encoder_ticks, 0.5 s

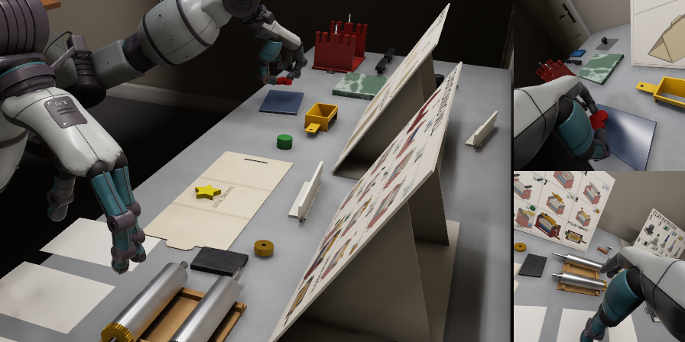R joints 60 -24 -25 119 -29 -115 9, 653 98 916, 0 0 -100, 100 0 0, 119, tips 21 -14 152, 30 130 154, 6 130 155. L joints 5 43 68 107 26 -96 39, 295 901 847, 0 1 -100, -17 -99 -1, 20, tips 24 -30 133, 25 -86 135, 9 -55 81. Torso joints 334. Camera 1214 -277 1299, -58 70 -42, 76 65 4
2729,1780,1767,3398,1721,737,2153,119,21,-14,152,30,130,154,6,130,155,2109,2539,2816,3268,2340,958,2490,20,24,-30,133,25,-86,135,9,-55,81,334

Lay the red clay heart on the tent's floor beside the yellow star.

2729,1781,1767,3399,1722,737,2153,119,21,-14,152,30,130,154,6,130,155,2105,2543,2808,3364,2458,951,2393,17,24,-32,132,25,-83,134,9,-55,81,335
